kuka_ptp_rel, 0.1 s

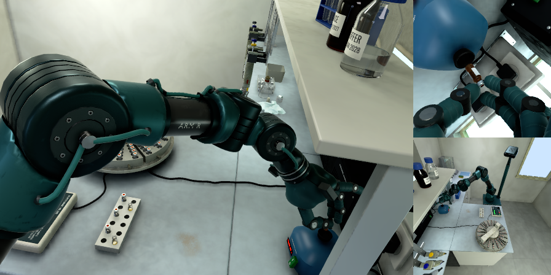R joints 43 34 82 32 26 -19, 448 -618 1047, 3 -69 -73, 65 -54 54, 1, tips 0 -12 144, 35 82 143, 12 10 147, -12 5 145, -35 82 143. Camera -46 -367 1525, 83 5 -55, 14 -99 11

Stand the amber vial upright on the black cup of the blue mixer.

PTP_REL {A1 0.17, A2 0.32, A3 0.37, A4 -0.25, A5 -0.68, A6 -0.39}
GRIP(0.0)
